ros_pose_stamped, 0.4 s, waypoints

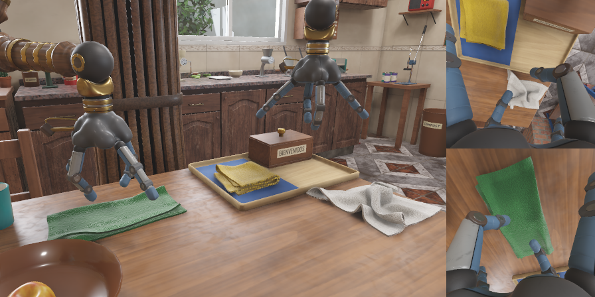R 457 -218 84, 0 0 -100, -47 88 0, 68, tips 0 -44 179, 146 0 157, 0 44 179, -146 0 157. L 540 332 198, 0 0 -100, -85 52 -1, 61, tips 0 41 179, 146 0 158, 0 -40 179, -146 0 157. Base. Camera 1167 -306 389, -83 46 -30, 49 87 0
right_pose: {position: {x: 0.4573, y: -0.2182, z: 0.0839}, orientation: {x: 0.243, y: -0.970, z: 0.001, w: 0.000}}
right_gripper: {position: 0.0680}
right_thumb: {thumb_x: 0.0000, thumb_y: -0.0438, thumb_z: 0.1789}
right_index: {index_x: 0.1464, index_y: 0.0002, index_z: 0.1571}
right_middle: {middle_x: 0.0001, middle_y: 0.0438, middle_z: 0.1788}
right_ring: {ring_x: -0.1459, ring_y: 0.0000, ring_z: 0.1574}
left_pose: {position: {x: 0.5399, y: 0.3319, z: 0.1980}, orientation: {x: -0.489, y: 0.872, z: -0.003, w: 0.001}}
left_gripper: {position: 0.0614}
left_thumb: {thumb_x: 0.0000, thumb_y: 0.0406, thumb_z: 0.1788}
left_index: {index_x: 0.1456, index_y: 0.0001, index_z: 0.1577}
left_middle: {middle_x: 0.0000, middle_y: -0.0404, middle_z: 0.1787}
left_ring: {ring_x: -0.1462, ring_y: 0.0002, ring_z: 0.1574}
base: {forward: 0.0000, left: 0.0000, turn_left: 0.000}

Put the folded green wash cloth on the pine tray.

right_pose: {position: {x: 0.4603, y: -0.2083, z: 0.0738}, orientation: {x: 0.006, y: -1.000, z: 0.004, w: 0.001}}
right_thumb: {thumb_x: 0.0000, thumb_y: -0.0439, thumb_z: 0.1788}
right_index: {index_x: 0.1468, index_y: 0.0002, index_z: 0.1573}
right_middle: {middle_x: 0.0001, middle_y: 0.0439, middle_z: 0.1787}
right_ring: {ring_x: -0.1460, ring_y: 0.0000, ring_z: 0.1573}
left_pose: {position: {x: 0.5753, y: 0.4803, z: 0.2114}, orientation: {x: -0.383, y: 0.924, z: -0.002, w: -0.002}}
left_gripper: {position: 0.0616}
left_thumb: {thumb_x: 0.0000, thumb_y: 0.0402, thumb_z: 0.1788}
left_index: {index_x: 0.1459, index_y: 0.0001, index_z: 0.1574}
left_middle: {middle_x: 0.0000, middle_y: -0.0405, middle_z: 0.1787}
left_ring: {ring_x: -0.1462, ring_y: 0.0003, ring_z: 0.1576}
